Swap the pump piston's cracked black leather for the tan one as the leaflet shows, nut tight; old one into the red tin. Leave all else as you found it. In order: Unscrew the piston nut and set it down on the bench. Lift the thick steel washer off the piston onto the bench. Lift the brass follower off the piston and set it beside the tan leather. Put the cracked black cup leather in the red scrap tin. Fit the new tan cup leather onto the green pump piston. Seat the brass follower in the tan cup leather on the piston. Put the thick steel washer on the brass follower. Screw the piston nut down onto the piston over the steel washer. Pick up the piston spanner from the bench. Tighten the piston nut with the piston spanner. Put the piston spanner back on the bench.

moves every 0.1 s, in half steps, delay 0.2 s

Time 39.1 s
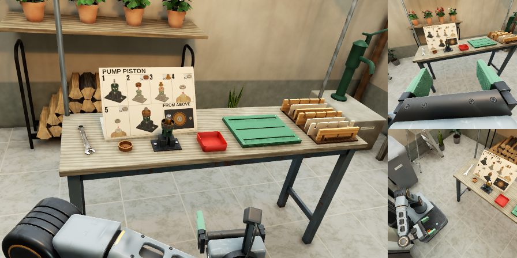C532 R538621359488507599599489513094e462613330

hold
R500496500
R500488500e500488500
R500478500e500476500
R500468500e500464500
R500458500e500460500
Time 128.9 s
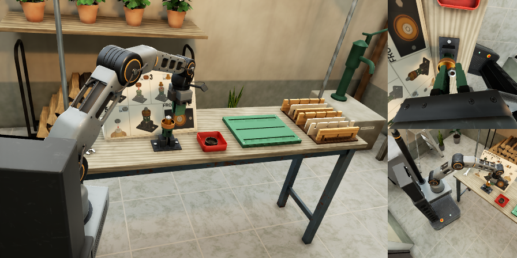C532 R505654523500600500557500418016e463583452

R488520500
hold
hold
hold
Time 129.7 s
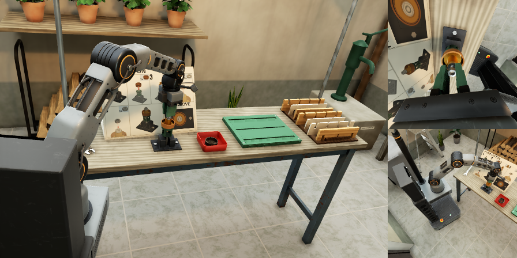C532 R500659524500600500561500421016e461583452

R500504500500522500500
R501502502500546500500
R501502502500574500500
R501502502500594500500
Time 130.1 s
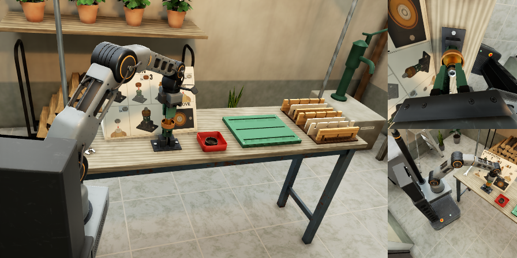C532 R500660524500600500552500415016e462583453

R500502500500604500500
R500502500500606500500
R500502500500606500500
R500502500500606500500
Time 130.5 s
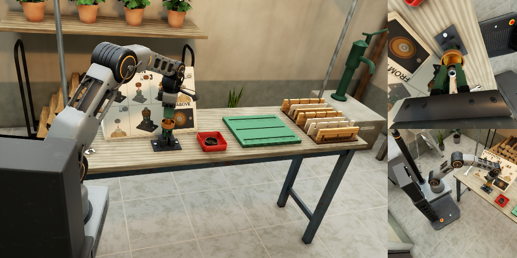C532 R500660524500600500486500401016e462583453

R500502500500606500500
R500502500500606500500
R500502500500606500500
R500502500500606500500
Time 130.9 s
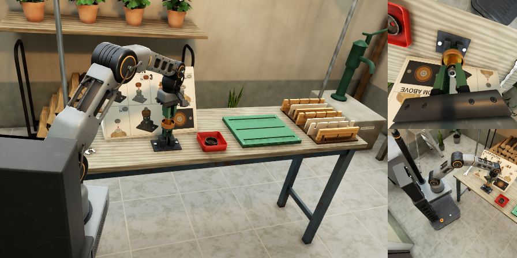C532 R500660524500600500415500447016e462584453

R500502500500606500500
R500502500500606500500
R500502500500608500500
R500502500500608500500
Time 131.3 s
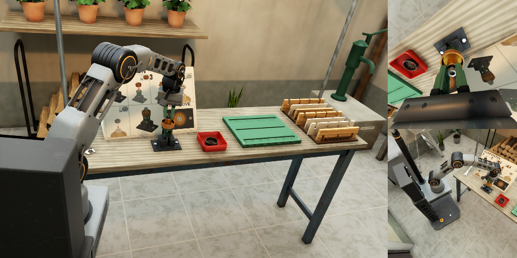C532 R500660524500600500401500512016e462584453

R500502500500606500500
R500502500500606500500
R500502500500606500500
R500502500500606500500
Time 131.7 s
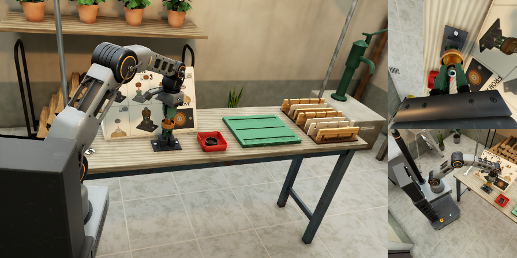C532 R500660524500600500447500585016e462584453

R500502500500606500500
R498502501500606500500
R498502501500606500500
R498502501500606500500
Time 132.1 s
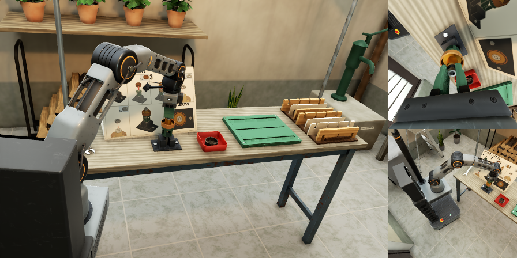C532 R500660524500600500512500599016e462584453

R498502501500606500500
R498502501500606500500
R498502501500606500500
R498502501500606500500
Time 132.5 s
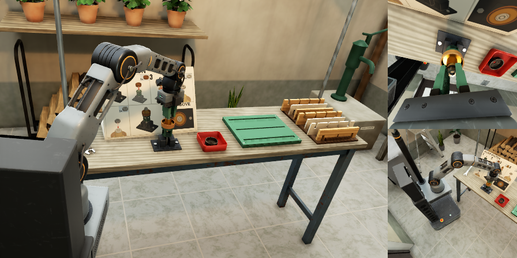C532 R500660523500600500584500554016e462584453

R498502501500606500500
R498502501500600500500
R500502500500564500500
hold
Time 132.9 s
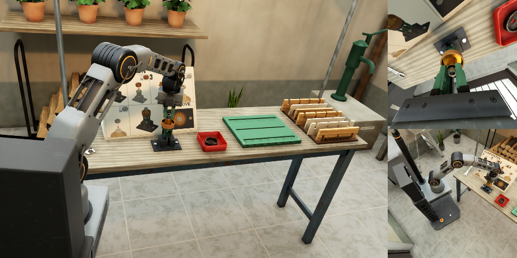C532 R500660523500600500598500481016e462583453

hold
hold
R499502503500500500510
R499502503500500500509
hold
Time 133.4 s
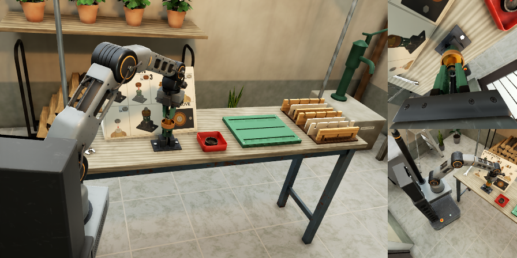C532 R500660523500600500596500471016e462583453

hold
hold
R500500500
R500498500500474500500
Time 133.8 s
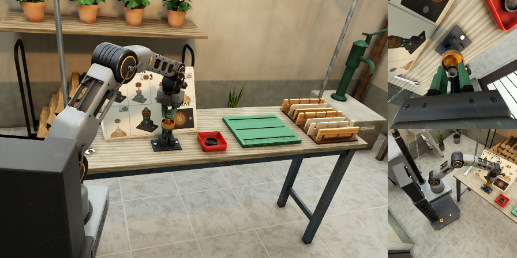C532 R500660524500600500596500471025e462584453

R500498500500430500500
R500500500500400500500
R500500500500390500500
R500500500500388500500
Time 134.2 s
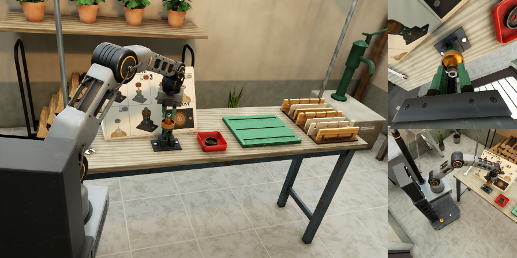C532 R500660524500600500599500513025e462584453

R500500500500386500500
R500500500500388500500
R500498500500388500500
R500498500500388500500
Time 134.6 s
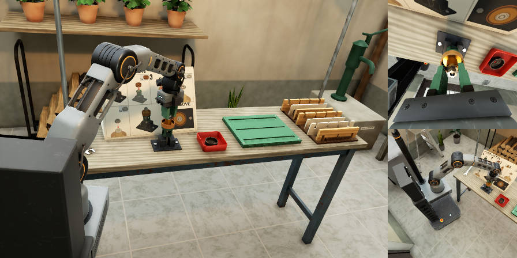C532 R500660524500600500566500576025e462584453

R500500500500388500500
R500500500500388500500
R500500500500386500500
R500498500500386500500
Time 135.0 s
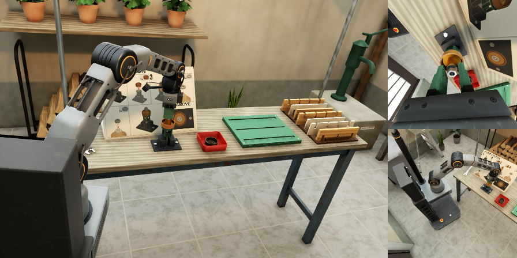C532 R500660524500600500479500598025e462584453

R500500500500388500500
R500500500500388500500
R502500499500388500500
R502498499500388500500
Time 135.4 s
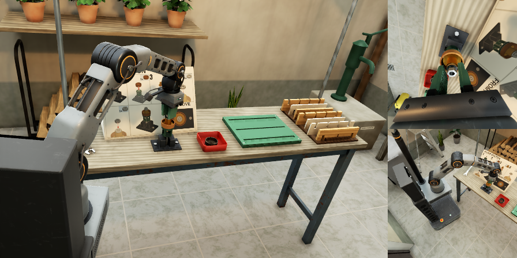C532 R500660524500600500414500551025e462583453

R500498500500388500500
R498500501499388498500
R500500500499388498500
R500500500500408500486
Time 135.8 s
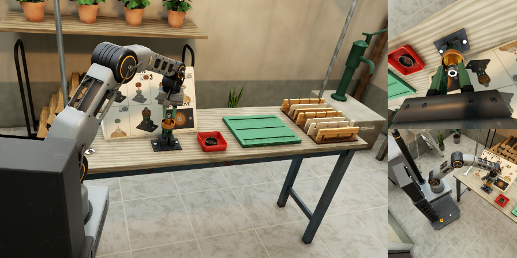C532 R500660524500600500404500471025e462583453

R500500500500448500500
R500500500500478500500
hold
R500500500500522500500
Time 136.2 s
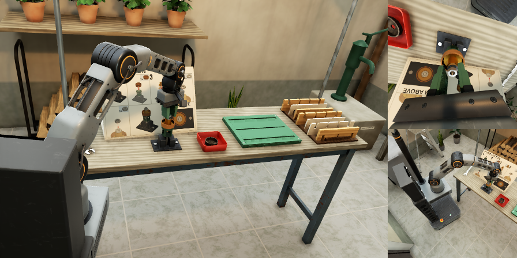C532 R500660524500600500426500432017e462583453

R500500500500568500500
R500500500500602500493
R500500500500614500500
R500500500500614500500
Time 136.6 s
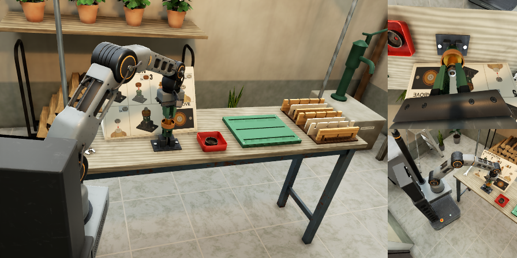C532 R500660524500600500405500468016e462583453

R500500500500614500500
R500500500500614500500
R500500500500614500500
R500500500500614500500
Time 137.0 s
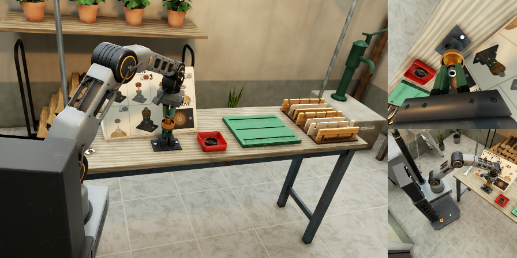C532 R500660524500600500413500549016e462584453

R500500500502614499500
R500500500502614499500
R500500500500614500500
R500500500501614502500
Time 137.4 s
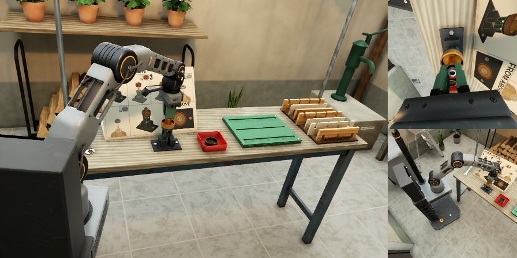C532 R500660524500600500468500595016e462584453

R498500501502614499500
R498500501500614500500
R498500501500614500500
R498500501502614499500
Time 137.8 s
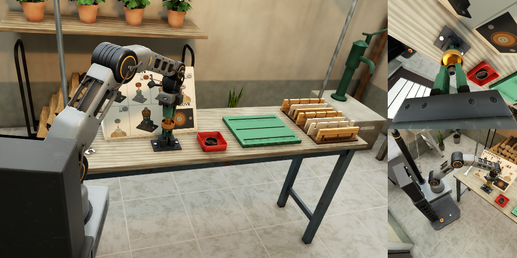C532 R500660524500600499558500582016e462584453

R498500501502614499500
R500500500502614499500
R500500500500614500500
R500500500500590500510
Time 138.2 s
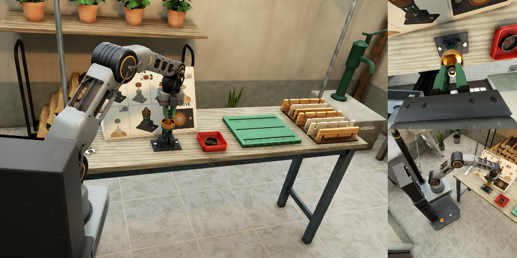C532 R500660523500600500598500522016e462583453

R500500500500546500509
hold
hold
hold
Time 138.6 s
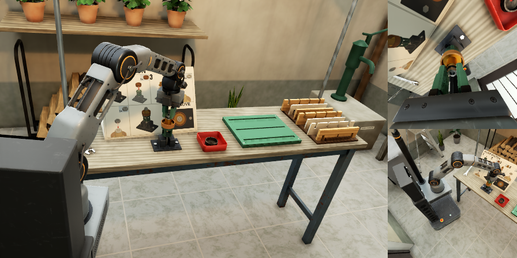C532 R500660524500600500596500471026e462584453

hold
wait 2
R500500500500454500500
R500500500500408500500
R500500500500388500500
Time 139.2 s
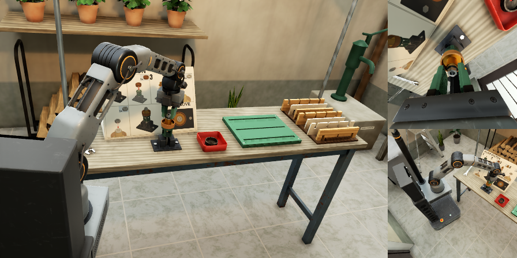C532 R500660523500600500597500474025e462584453

R500498500500388500500
R500498500500388500500
R500500500500388500500
R500500500500388500500
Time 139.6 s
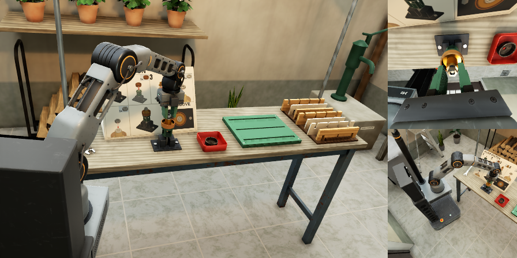C532 R500660523500600500586500552025e462583453

R500500500500388500500
R500500500500386500500
R500500500500386500500
R500500500500388500500
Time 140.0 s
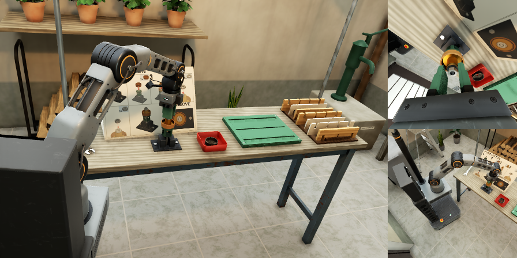C532 R500660523500600500509500600025e462583453

R500500500498388501500
R500500500498388501500
R501500502500388500500
R500500500500388500500
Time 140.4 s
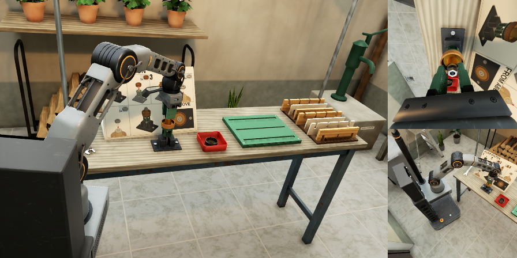C532 R500660524500600500433500574025e462583453

R500500500500388500500
R498500501500388500500
R500500500500388500500
R500500500500386500500
